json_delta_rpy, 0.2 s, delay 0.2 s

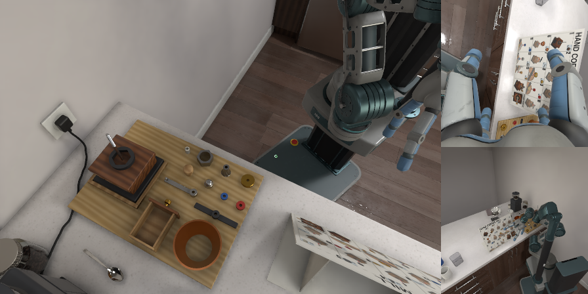R 299 282 1203, 22 45 -86, 97 -17 16, 160, tips 0 -93 158, 93 0 158, 0 93 158, -93 0 158. Base. Camera 818 237 1699, -32 -39 -87, -78 62 1

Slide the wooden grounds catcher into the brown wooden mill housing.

{"arm": {"position": {"x": 0.3, "y": -0.8, "z": 0.2}}, "base": {"forward": -14.1, "left": 0.6, "turn_left": -5.2}}
